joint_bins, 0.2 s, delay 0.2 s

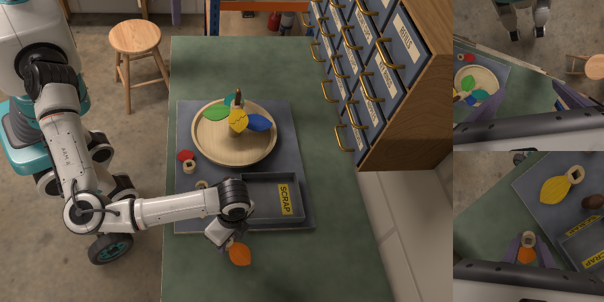R joints -33 67 48 83 -111 100 -131, 264 -669 844, 0 1 -100, 96 29 0, 36. L joints 121 4 -95 73 -60 97 -111, 440 -28 1103, 0 0 -100, 0 100 0, 128. Torso joints 336. Camera 37 -935 1762, 34 46 -82, 84 -54 5

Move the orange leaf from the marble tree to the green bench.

128 126 126 128 127 123 127 112 128 128 128 128 128 128 128 255 128
